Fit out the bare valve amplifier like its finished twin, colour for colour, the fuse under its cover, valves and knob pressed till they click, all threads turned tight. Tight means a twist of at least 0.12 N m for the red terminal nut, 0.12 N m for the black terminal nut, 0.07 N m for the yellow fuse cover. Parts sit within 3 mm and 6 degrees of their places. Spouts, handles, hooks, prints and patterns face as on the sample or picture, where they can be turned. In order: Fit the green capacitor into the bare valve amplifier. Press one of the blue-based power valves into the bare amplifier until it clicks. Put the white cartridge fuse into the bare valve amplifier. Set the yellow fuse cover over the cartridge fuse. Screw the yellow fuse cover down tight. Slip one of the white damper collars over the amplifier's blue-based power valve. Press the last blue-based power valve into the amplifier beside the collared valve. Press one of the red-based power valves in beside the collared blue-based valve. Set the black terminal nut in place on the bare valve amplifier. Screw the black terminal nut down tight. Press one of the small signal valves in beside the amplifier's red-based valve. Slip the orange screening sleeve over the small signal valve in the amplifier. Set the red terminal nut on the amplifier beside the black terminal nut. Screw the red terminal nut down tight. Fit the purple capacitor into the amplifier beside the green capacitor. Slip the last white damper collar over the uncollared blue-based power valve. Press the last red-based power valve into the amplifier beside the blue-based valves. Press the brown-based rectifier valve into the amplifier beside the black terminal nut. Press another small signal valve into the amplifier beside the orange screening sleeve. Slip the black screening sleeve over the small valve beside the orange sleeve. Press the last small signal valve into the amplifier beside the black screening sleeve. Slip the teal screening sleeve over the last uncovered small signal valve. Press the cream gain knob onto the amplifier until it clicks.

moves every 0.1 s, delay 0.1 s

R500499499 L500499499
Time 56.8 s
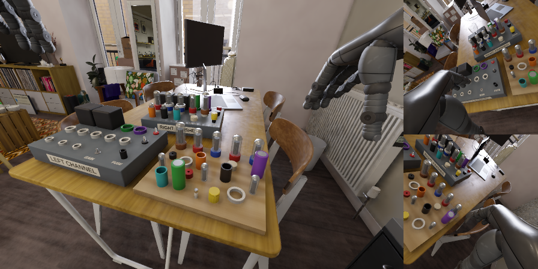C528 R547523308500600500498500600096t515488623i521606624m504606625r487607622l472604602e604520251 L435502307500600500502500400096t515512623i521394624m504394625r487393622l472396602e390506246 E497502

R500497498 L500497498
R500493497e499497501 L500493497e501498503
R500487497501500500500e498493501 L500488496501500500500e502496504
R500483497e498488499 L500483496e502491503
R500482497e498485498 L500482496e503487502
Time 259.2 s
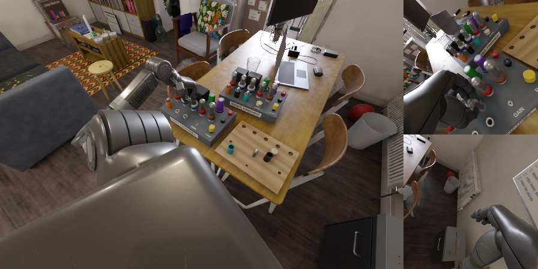C554 R642530255500600500586500551096t515488623i521606624m504606625r487607622l472604602e601523178 L478632393500600500422500438011t514466623i525440625m506440625r490457556l478458551e415602319 E558554

L459521523500497500500
L469524517
L481524510
L492519505501499501500t503477491i497512495
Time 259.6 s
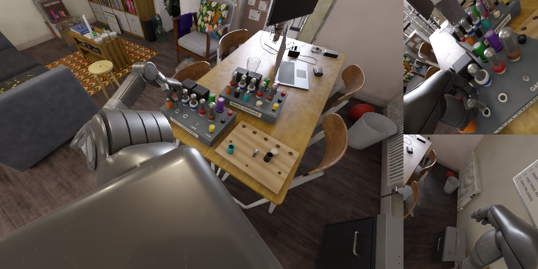C554 R642530255500600500586500551096t515488623i521606624m504606625r487607622l472604602e602523177 L463641402501600499424500435011t514466624i524440625m505440625r490457556l478458551e414602318 E558554

L498512501
L500505500t503478491m500512494
L501501499t503477491
Lt504476491i498513495m500513494
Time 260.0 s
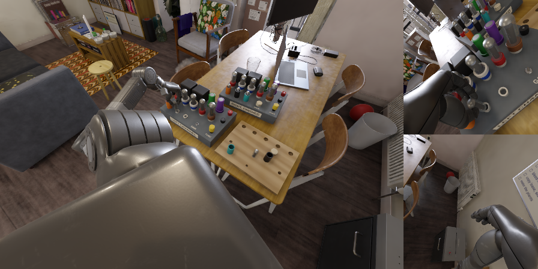C554 R642530254500600500586500551096t515488623i521606624m504606625r487607622l472604602e601523177 L461646403500600500424500435012t514467624i524440625m506440625r490457556l478458551e415603317 E558554

Lt504475490
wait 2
Lt503476490
hold
L501498499
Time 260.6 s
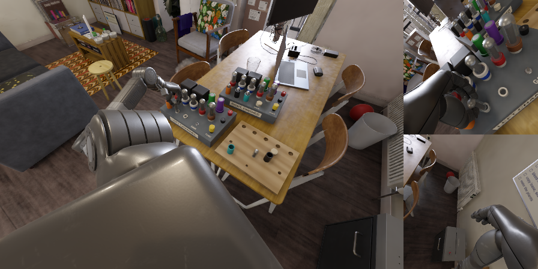C554 R642530254500600500586500551096t515488623i521606624m504606625r487607622l472604602e601523177 L461646403500600500424500435011t515467624i524440625m506440625r490457556l478458551e415603317 E558554

hold
L501499499
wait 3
L502501500
L502503501501500501500
L502505501
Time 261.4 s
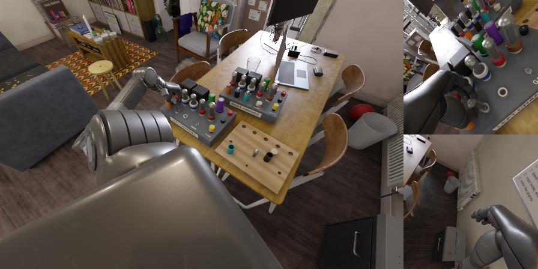C554 R642530255500600500586500551096t515488623i521606624m504606625r487607622l472604602e601523177 L462646403500600500424500435011t515466624i524440625m506440625r490457556l478458551e415604317 E558554

L501505500
hold
L500502499
L500505499
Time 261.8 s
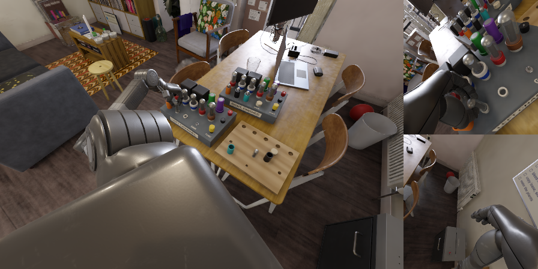C554 R642530255500600500586500551096t515488623i521606624m504606625r487607622l472604602e601523178 L462648404499600501424500435011t515466624i524440625m506440625r490457556l478458551e415604317 E558554

L500508498
L499511498
L499513498i497514495
L498516497
